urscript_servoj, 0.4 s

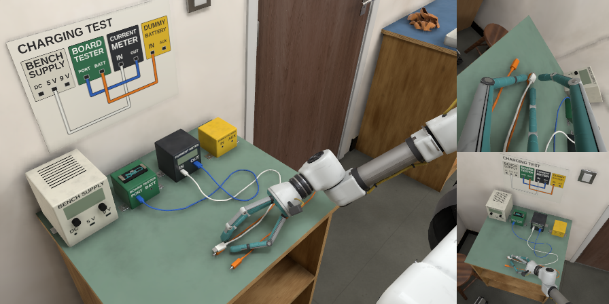R joints 56 64 -105 101 -6 25 110, 475 -92 827, 21 87 -45, 89 1 45, 29, tips 0 -21 199, 18 10 199, -18 10 199. Torso joints 387. Camera 13 280 1593, 60 -49 -64, -64 -77 -1
servoj([0.9710, 1.1245, -1.8269, 1.7694, -0.0962, 0.4422, 1.9228])
rq_move(212)
set_thumb([0.000, -0.021, 0.199])
set_index([0.018, 0.010, 0.199])
set_middle([-0.018, 0.010, 0.199])
set_torso([0.387])

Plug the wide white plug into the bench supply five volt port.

servoj([1.0402, 1.0706, -1.8893, 1.6560, -0.1487, 0.5906, 1.9515])
rq_move(237)
set_thumb([0.000, -0.011, 0.199])
set_index([0.009, 0.005, 0.199])
set_middle([-0.010, 0.005, 0.199])
